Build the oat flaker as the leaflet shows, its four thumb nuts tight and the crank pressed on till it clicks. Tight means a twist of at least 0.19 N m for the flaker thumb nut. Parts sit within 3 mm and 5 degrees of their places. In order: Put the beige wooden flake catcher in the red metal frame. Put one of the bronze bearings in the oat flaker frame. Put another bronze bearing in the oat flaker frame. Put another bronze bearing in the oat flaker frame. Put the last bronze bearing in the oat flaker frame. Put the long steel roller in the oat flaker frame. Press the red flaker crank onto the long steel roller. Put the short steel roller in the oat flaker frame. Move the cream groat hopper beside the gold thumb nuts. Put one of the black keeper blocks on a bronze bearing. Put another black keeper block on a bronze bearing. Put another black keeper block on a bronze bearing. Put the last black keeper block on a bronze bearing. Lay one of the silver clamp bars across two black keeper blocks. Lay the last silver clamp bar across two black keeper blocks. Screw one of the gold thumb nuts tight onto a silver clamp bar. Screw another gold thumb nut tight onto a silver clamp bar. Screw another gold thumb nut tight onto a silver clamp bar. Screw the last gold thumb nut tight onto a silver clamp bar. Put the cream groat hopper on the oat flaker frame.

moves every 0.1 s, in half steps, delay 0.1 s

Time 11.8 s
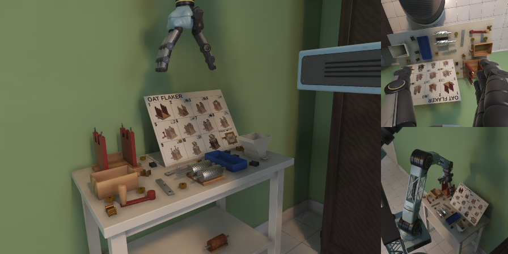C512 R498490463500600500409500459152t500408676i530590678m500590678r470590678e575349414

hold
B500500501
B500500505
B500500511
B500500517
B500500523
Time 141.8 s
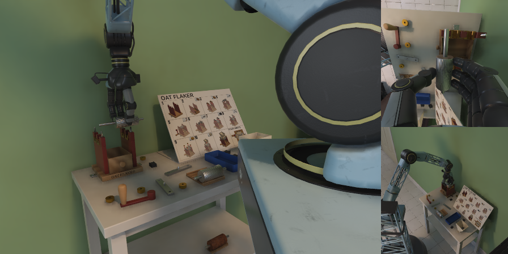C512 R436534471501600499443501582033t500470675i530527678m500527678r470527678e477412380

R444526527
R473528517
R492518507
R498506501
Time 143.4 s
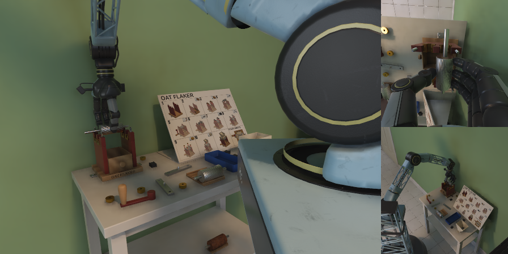C512 R424542476500600500443500582033t500470675i530527678m500527678r470527678e472420385

R499508498
R500510500
hold
hold
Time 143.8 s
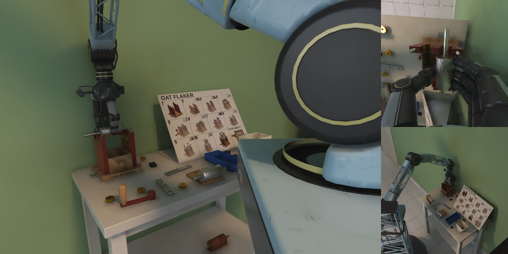C512 R424545476501600500442501582033t500470675i530527678m500527678r470527678e471422385

Rt500526490i500484495
hold
hold
R499500498
R499504498
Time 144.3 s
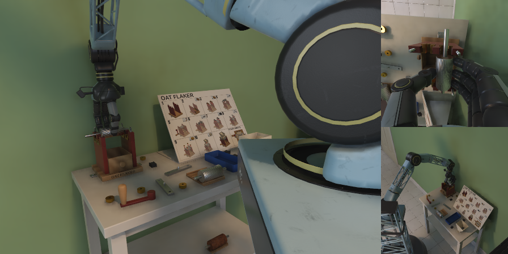C512 R424545476501600500442501582033t500470675i530527678m500527678r470527678e471422385

R502506499
R502504499
R502502499
R500502500
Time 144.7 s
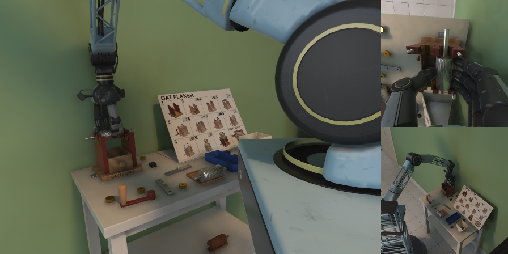C512 R424548476501600500442501582033t500470675i530527678m500527678r470527678e470423386

R500502500
R502500499
R502500499
R502500499
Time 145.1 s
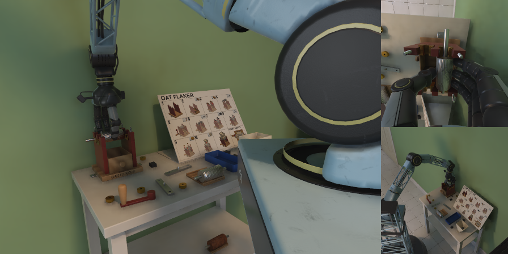C512 R424549476501600500442501582033t500470675i530527678m500527678r470527678e470423386

R500500500
R500500500
hold
R502500499
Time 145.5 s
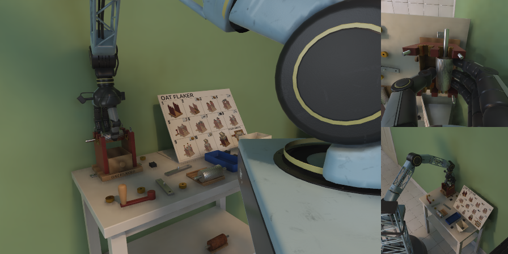C512 R424550476501600500442501582033t500470675i530527678m500527678r470527678e470424387

hold
R500494500
R500494500
hold
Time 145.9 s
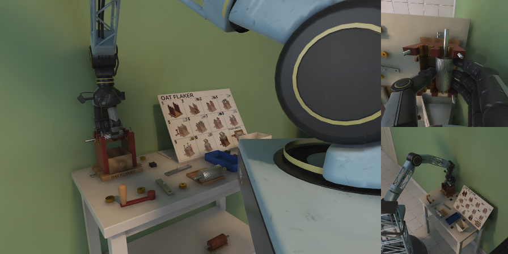C512 R424550476501600500442501582033t500470675i530527678m500527678r470527678e470424387

hold
hold
hold
hold
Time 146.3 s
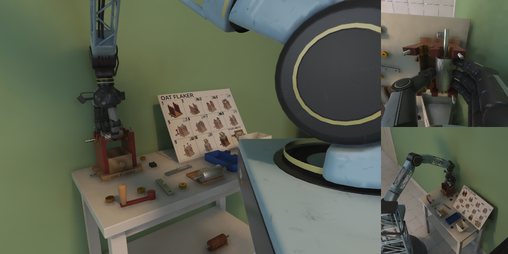C512 R424550476501600500442501582033t500470675i530527678m500527678r470527678e470424387

R502500499t500516495i500490497m500491497r500490497
Rt500503500i500498500m500498500r500498500
Rt500499500i500501500m500501500r500501500
hold
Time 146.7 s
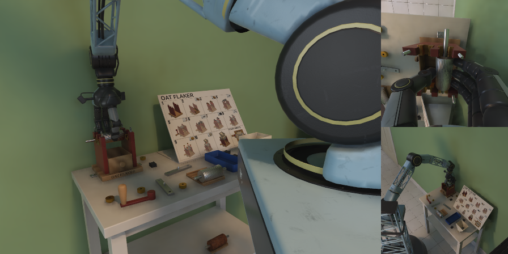C512 R424550476501600500442501582037t500468676i530528679m500528678r470528679e470424387

Rt500500499i500501500m500501500r500501500
R499498498t500499500m500501500r500501500
Rt500496500i500504500m500504500r500504500
Rt500494500i500507500m500506500r500507500
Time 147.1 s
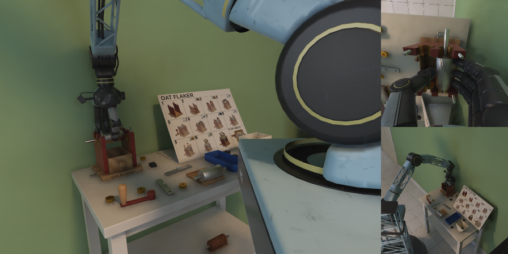C512 R424550476501600500442501582041t500466676i530531679m500531678r470530679e470423386

Ri500505500
Rt500498500r500503499
hold
hold
R500476500
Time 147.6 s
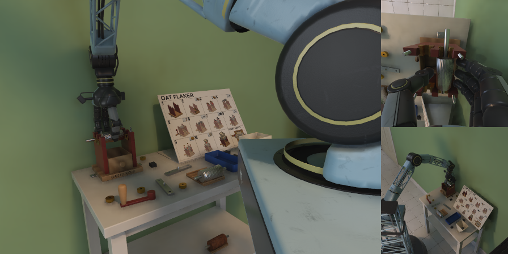C512 R424550476501600500442501582048t500463676i530534679m500535678r470534678e470424386

R501454497
R508446486
R518454473
R525472464
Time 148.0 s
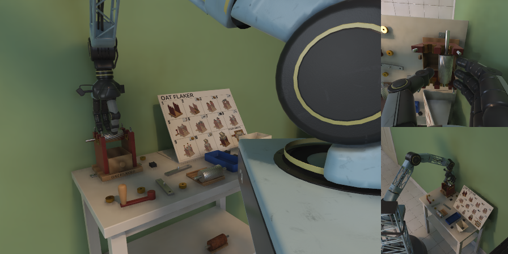C512 R426541474501600500442500582048t500463676i530534679m500535678r470535678e473417382

R526490461
R515500475
hold
R502500499
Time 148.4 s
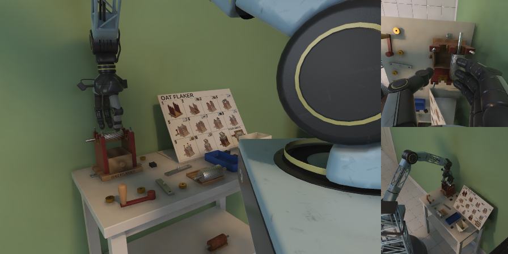C512 R430538468501600500442500582048t500463676i530534679m500535678r470535678e475412378

hold
hold
hold
Rt500497502i500505501m500503501r500505502
Rt500484505i500525504m500516504r500523504
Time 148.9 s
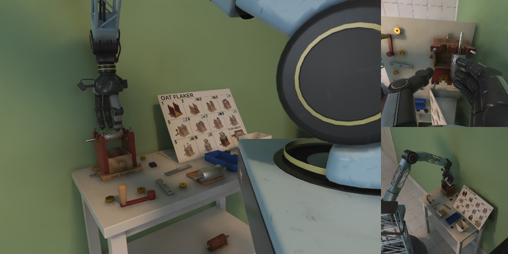C512 R430538468501600500442501582049t500463676i530535679m500535678r470535678e475412378

Rt500464505i500552500m500535504r500560497
Rt500452500i500575483m500542501r500574485
Rt500458496i500564476m500540496r500559480
Rt500472494m500525495r500535480
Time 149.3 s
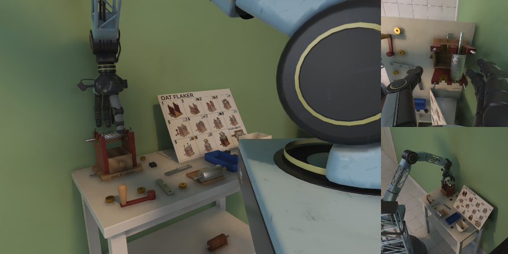C512 R430538468501600500442501582135t500420680i530607670m500578682r470607670e475412378

Rt500487496i500518487
Rr500510492
hold
R503490493500492500500t500503500m500497500
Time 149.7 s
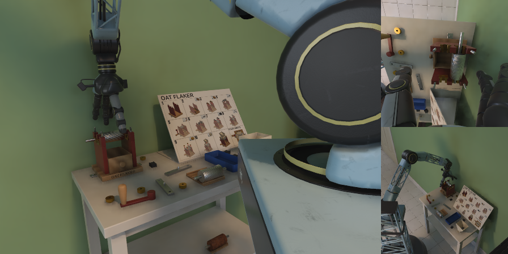C512 R430538468501600500442501581152t500407676i530625657m500590678r470624657e475412378

R511472484500480500500t500507500m500493500
R525466468500468500500t500510500m500491500
R538474451500454500500t500510499m500490499
R545490443500444500500t500509499m500490499
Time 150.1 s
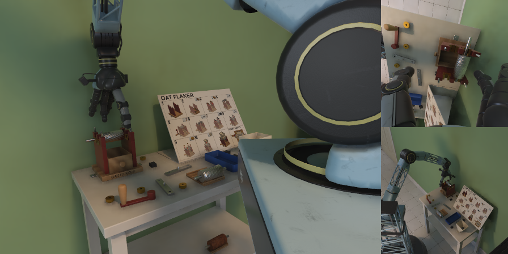C512 R436533460501600501421500561136t500419677i530625657m500578678r470625657e482404374

R543502444498442501500t500508499m500489500
R541510447498442501500t500507499m500490500
R537514452499442498500t500506499m500489500
R535516453499442498500t500507500m500489500
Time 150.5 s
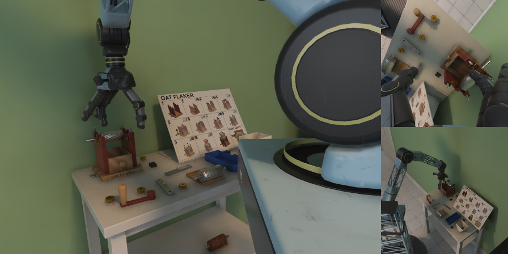C512 R444535449500600501403500526117t500426676i530625657m500567678r470625657e493396370

R532520457499442498500t500507500m500488500
R532522460500442500500t500508500m500488500
R530522461498442501500t500509500m500488500
R532524460497442499500t500509500m500489500
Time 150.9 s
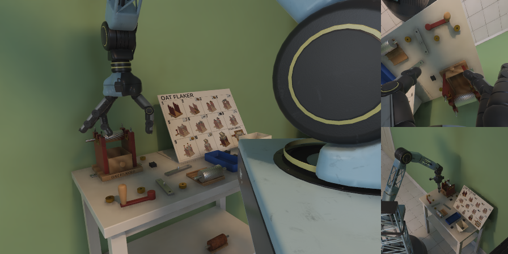C512 R452540439500600500403500475092t500436676i530625657m500551678r470625657e500392369

R530528461499442498500t500509500m500489500
R528528462500440500500t500509500m500488500
R528530462500440500500t500509500m500488500
R529532464500442500500t500509500m500488500
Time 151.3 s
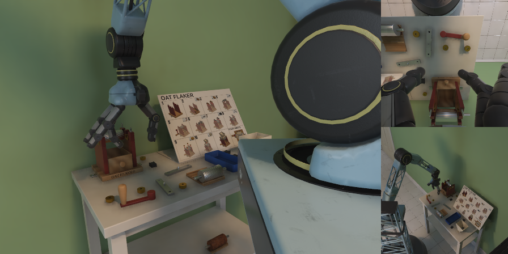C512 R457546432500600500421501439072t500444676i530625657m500539678r470625657e505391370

R529536464498442501500t500510500m500488500
R529538464498442501500t500511500m500495500
R529542464500442500500t500512500m500495500
R528550462500442500500t500512500m500497500
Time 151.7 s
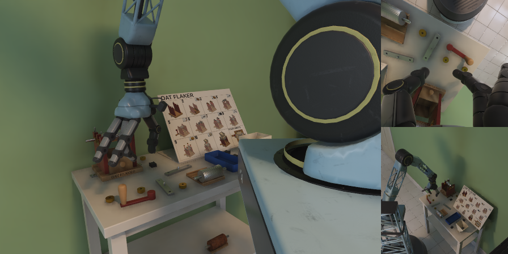C512 R464556422500600500461500408049t500457676i530625657m500529678r470625657e509391374

R530558461499444498500t500512500
R525556468499452498500t500512500m500498500
R516550476500464500500t500503499i500499501m500494499r500499501
R510536485500478500500t500509497i500497503m500484495r500494505
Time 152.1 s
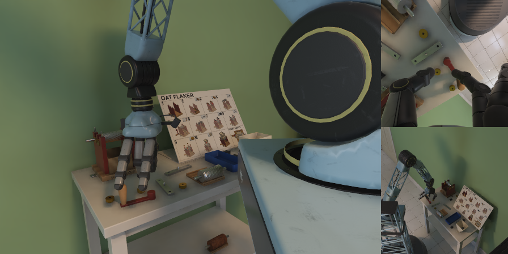C512 R468567416501600500491500400035t500467676i530625657m500526678r470625657e508395380

R504520495500490500500t500502500i500499500m500501500r500499500
R502508499t500502500m500501500r500501499
R502502499500500500500t500501501i500502498m500509502
hold
